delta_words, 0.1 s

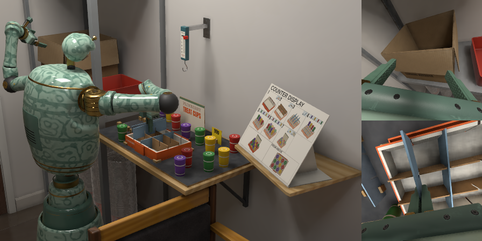R -158 949 2331, 2 100 1, 61 0 -79, 2. L -805 610 2863, 40 41 82, 63 53 -57, 110. Base. Camera 1033, 0 36 93, 100 1 0

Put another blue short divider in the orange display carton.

R left 1 down 2 near 1 tipaway 0 close 2 L right 0 B500500500
